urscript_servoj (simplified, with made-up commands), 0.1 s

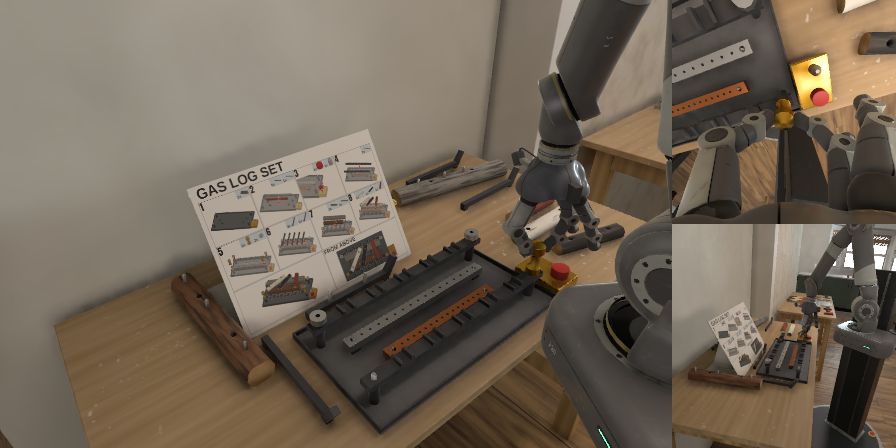R joints 60 10 -34 140 0 37 57, 45 -339 129, -1 0 -100, -98 -22 1, 22, tips 0 -24 175, 30 99 175, 0 21 177, -30 97 176. Torso joints 756. Base. Camera 425 351 644, -1 -84 -54, -100 5 -6
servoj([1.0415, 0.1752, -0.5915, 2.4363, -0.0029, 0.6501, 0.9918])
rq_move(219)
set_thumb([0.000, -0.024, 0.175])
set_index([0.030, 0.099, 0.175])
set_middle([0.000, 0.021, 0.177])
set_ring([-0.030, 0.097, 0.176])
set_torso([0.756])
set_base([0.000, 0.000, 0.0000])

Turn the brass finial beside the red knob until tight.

servoj([1.0386, 0.1708, -0.5954, 2.4344, -0.0076, 0.6585, 1.0036])
rq_move(241)
set_thumb([0.000, -0.019, 0.173])
set_index([0.030, 0.098, 0.175])
set_middle([0.000, 0.013, 0.175])
set_ring([-0.030, 0.096, 0.176])
set_base([0.000, 0.000, -0.0001])
